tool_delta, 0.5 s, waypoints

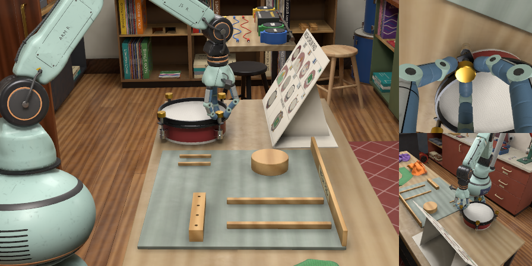R 43 586 1583, 1 100 1, -97 1 24, 24, tips 0 -20 147, 17 10 147, -18 11 147. Base. Camera 1538, -1 38 93, 100 3 0

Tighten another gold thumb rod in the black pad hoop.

R500500500500500627480t500518490i478487486m522486486 B500500500
